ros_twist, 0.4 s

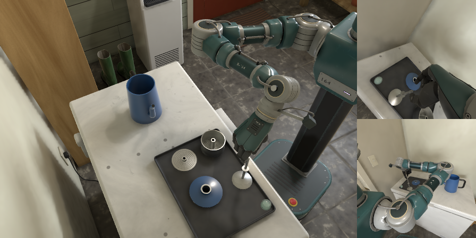R 502 -25 182, 0 0 -100, 100 -1 0, 15, tips 15 25 124, 15 68 125, 6 44 74, -10 40 66, -22 39 59. Base. Camera 934 175 966, -39 -45 -80, -73 68 -4

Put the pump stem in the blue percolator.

twist: {linear: {x: -0.006, y: -0.004, z: -0.055}, angular: {x: 0.00, y: 0.00, z: 0.00}}
gripper: {position: 0.007}
thumb: {thumb_x: 0.000, thumb_y: 0.007, thumb_z: 0.000}
index: {index_x: 0.000, index_y: -0.010, index_z: 0.000}
middle: {middle_x: 0.000, middle_y: 0.000, middle_z: 0.000}
ring: {ring_x: 0.000, ring_y: 0.000, ring_z: 0.000}
little: {little_x: 0.000, little_y: 0.000, little_z: 0.000}
cmd_vel: {linear: {x: 0.000, y: 0.000}, angular: {z: 0.000}}
